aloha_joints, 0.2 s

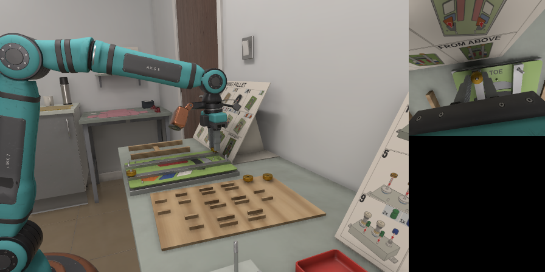R joints 24 9 96 0 75 169, 680 -283 54, 0 -1 -100, -23 -97 0, 26. Camera 112 -980 310, 58 78 -24, 79 -61 -4
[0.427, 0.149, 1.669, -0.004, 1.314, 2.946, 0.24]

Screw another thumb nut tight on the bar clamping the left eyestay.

[0.428, 0.152, 1.665, 0.005, 1.322, 2.650, 0.38]
